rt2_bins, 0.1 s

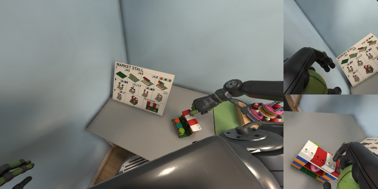R 233 -417 126, 0 1 -100, 14 99 1, 32, tips 16 15 108, 16 79 109, 6 44 73, -10 40 62, -22 39 57. L 197 303 271, 55 -54 -64, -45 46 -77, 42, tips 15 -18 124, 24 -76 126, 6 -75 125, -10 -40 66, -21 -39 59. Base. Head -19 51. Camera 90 -24 636, 60 -21 -77, -32 -95 0

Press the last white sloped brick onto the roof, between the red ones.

0 128 128 124 128 128 128 170 128 128 128 128 128 128 128 128 128 128 128 129 128 128 128 128 128 128 128 128 128 142 128 128 128 128 128 128 128 128 128 128 128 128 128 128 128 128 128 128 128 128
